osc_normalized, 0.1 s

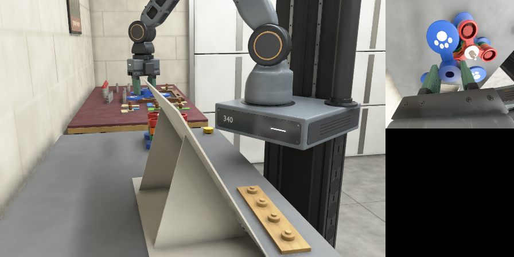R 252 -363 193, 1 -1 -100, -99 17 -1, 42. Base. Camera 924 614 360, -65 -72 -25, -74 68 -1

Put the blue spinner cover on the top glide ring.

[-0.123, 0.003, -0.017, 0.000, -0.001, 0.057, 0.24, 0.000, 0.000, 0.000]
